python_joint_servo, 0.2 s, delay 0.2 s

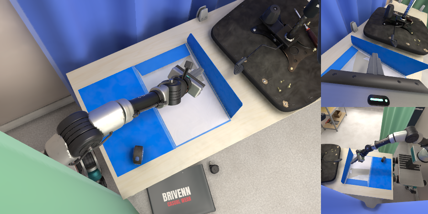R joints 79 56 -3 67 -127 -15 -61, 205 -810 151, 30 -68 -67, -91 -42 2, 0. Torso joints 145. Camera -176 -391 1388, 24 -16 -96, -45 -89 4
arm.servo_j([1.376, 0.986, -0.056, 1.165, -2.215, -0.269, -1.073])
arm.gripper.move(0.000)
torso.move(0.145)

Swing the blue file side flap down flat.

arm.servo_j([1.321, 1.065, -0.360, 0.964, -2.216, -0.298, -0.699])
